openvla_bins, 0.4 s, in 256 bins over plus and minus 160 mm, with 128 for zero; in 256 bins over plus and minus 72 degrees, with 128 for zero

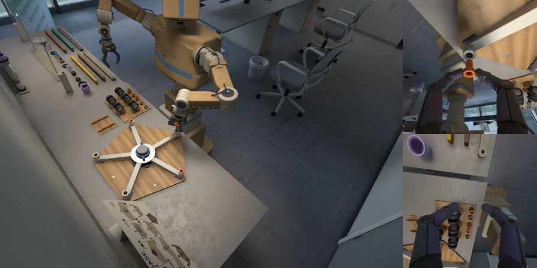R -599 -475 1474, -9 64 76, 65 -54 53, 46, tips 0 -31 146, 0 31 147. L -143 -58 1280, -18 27 94, -97 13 -23, 20, tips 0 17 146, 0 -20 146. Base. Camera 1067, 9 -64 -76

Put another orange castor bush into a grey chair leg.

128 128 128 128 128 128 92 128 128 128 128 128 128 130 131 128 128 128 128 10 128 128 128 128 128 128 128 128 128
